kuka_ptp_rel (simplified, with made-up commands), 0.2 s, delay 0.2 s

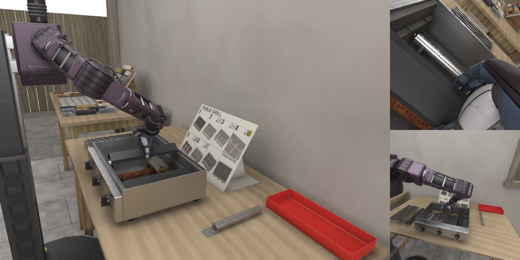R joints 37 73 -72 95 115 -51 -91, 349 -286 114, 0 0 -100, 1 100 0, 53, tips 13 6 105, 18 71 105, 3 71 105, -11 71 102, -23 68 92. Torso joints 815. Base. Camera 3 -1243 537, 49 81 -31, 86 -51 3

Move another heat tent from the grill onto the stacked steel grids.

PTP_REL {A1 1.82, A2 -3.13, A3 -1.79, A4 6.46, A5 -9.20, A6 3.96, A7 14.70}
GRIP(37.7)
